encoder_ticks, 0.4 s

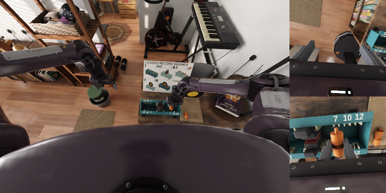R joints 66 48 -108 95 -55 -19 -41, 396 -229 881, 0 0 -100, -9 -100 0, 27. L joints 96 47 -113 100 -71 1 142, 476 235 1052, 0 0 -100, 0 -100 0, 110. Torso joints 917. Base. Camera 120 -3 1608, 45 -2 -89, -5 -100 0
2799,2590,817,3131,1426,1831,1587,27,3137,2585,761,3180,1244,2056,3660,110,917,0,0,2048

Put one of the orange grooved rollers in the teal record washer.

2764,2563,806,3077,1471,1830,1559,0,3137,2586,761,3181,1244,2056,3660,110,917,0,0,2048
